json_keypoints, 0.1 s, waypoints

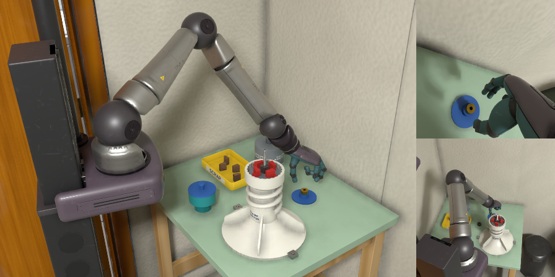R 626 80 723, 0 -1 -100, 98 -18 0, 52, tips 15 13 124, 24 81 126, 6 80 125, -10 40 67, -21 39 59. Base. Camera -4 -1044 1577, 24 84 -48, 96 -29 -4
{"arm": {"points": [625.9, 81.2, 843.1, 590.7, 86.7, 722.9, 661.6, 73.6, 723.2], "thumb": [15.1, 13.3, 124.4], "index": [23.6, 80.5, 125.5], "middle": [6.4, 80.4, 125.4], "ring": [-9.8, 40.3, 66.5], "little": [-21.4, 39.4, 59.3]}, "base": [0.0, 0.0, 0.000]}

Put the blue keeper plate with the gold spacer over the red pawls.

{"arm": {"points": [629.7, 86.8, 806.2, 595.9, 99.6, 686.2, 663.0, 73.7, 686.1], "thumb": [15.3, 13.0, 124.4], "index": [23.6, 79.7, 125.7], "middle": [6.4, 80.8, 125.6], "ring": [-9.8, 40.4, 66.9], "little": [-20.6, 39.6, 59.4]}, "base": [-0.4, 0.1, 0.000]}
